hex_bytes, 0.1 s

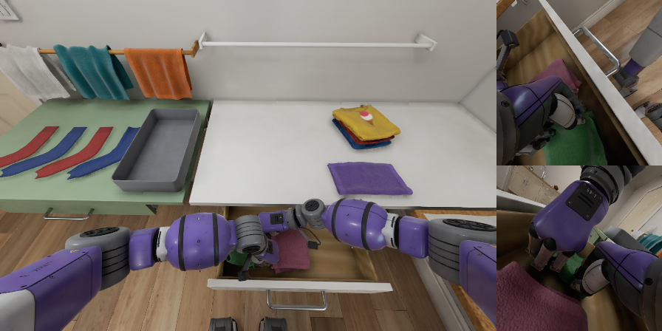R 32 654 207, -37 93 1, -93 -37 1, 2, tips 19 36 124, 22 53 126, 9 52 126, -12 47 122. L 25 653 121, -37 93 0, -93 -37 0, 2, tips 13 -37 124, 22 -53 125, 6 -53 126, -12 -47 121. Base. Head 0 52. Camera 1357, 0 78 62, 100 0 0

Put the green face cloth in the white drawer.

7FF7F77F2800800800FFF8008008008008008008008008008008008008027F77F3800800800FFF800800800800800800800800800800800800800800800800800
